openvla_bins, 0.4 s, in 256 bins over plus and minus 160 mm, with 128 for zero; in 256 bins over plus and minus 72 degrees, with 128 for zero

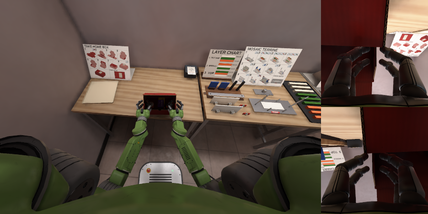R 107 -27 804, 0 -70 72, -100 -2 -1, 25, tips 18 -21 147, 18 19 146, -18 20 146, -18 -21 147. L -119 -28 807, 0 -70 71, -100 1 1, 21, tips 19 19 147, 18 -18 147, -18 -19 147, -18 20 147. Base. Head 0 57. Camera 774, 0 -54 -84

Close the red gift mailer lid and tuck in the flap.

128 141 109 127 130 125 53 128 128 128 128 129 129 128 128 128 128 128 128 125 140 113 126 133 124 44 128 128 128 128 128 128 128 128 128 128 128 128 128 128 128 128 128
